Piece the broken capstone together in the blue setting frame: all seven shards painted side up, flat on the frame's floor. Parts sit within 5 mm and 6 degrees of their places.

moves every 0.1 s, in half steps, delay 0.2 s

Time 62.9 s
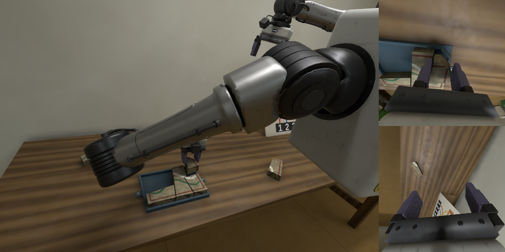C528 R574521439485599499424489564094e661488444 L512619398500600500595500531042e466568330

L499516499
L498520496
L497522492
L497520494
L499514499
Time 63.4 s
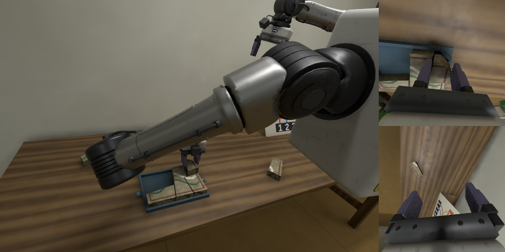C528 R574521439485599499424489564094e661488444 L511623397500600500595500531042e467569329

L500510503
L500506503
hold
hold
hold
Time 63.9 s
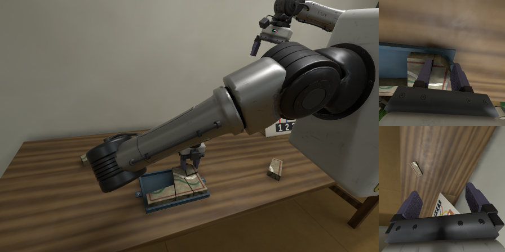C528 R574521439485599499424489564094e661488444 L511626397500600500595500531042e468570329

hold
hold
L500500500500500500517
hold
hold
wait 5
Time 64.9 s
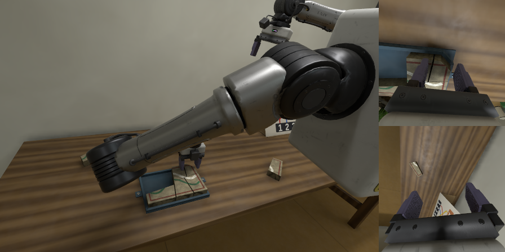C528 R574521439485599499424489564094e661488444 L511626397500600500595500531059e468570329

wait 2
L501492501500500500510
L509480503500502500500
L531468507500508500500
L558462511499514499500
L588464517499520499500
